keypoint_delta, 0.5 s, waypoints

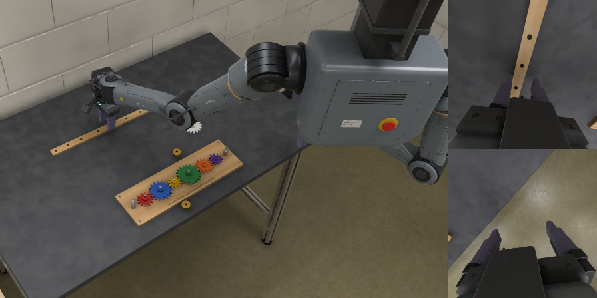R 471 1403 1264, 0 100 0, 100 0 8, 94. L -257 1459 1340, 0 100 0, 67 0 -74, 40. Base. Camera 2342, 8 76 65, 99 -11 0

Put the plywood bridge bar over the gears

R501500500501501500501501500 L491512501497499498503499503 B500500500
